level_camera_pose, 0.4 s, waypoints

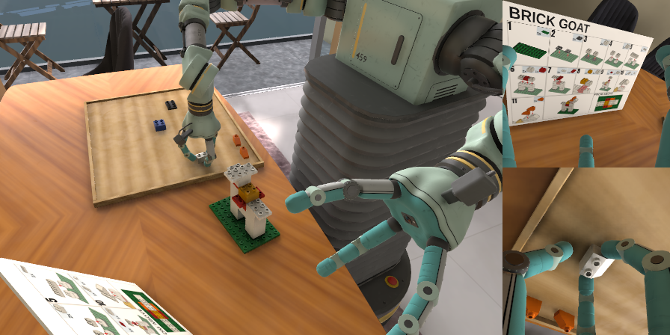R -107 577 716, -2 100 3, -53 -4 84, 36, tips 0 -25 147, 23 13 146, -24 14 147. L 100 296 195, -83 39 -41, -54 -76 36, 142, tips 0 82 147, 71 -41 147, -71 -41 147. Base. Camera 1345, 3 65 76, 100 -4 0
R473644429498600503447496584036t500500500i500500500m500500500 L525574299417539459446424536142t500500500i500500500m500500500 B500500500

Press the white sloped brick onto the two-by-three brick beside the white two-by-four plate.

R473644429498600503447496584033i498499500m502498500
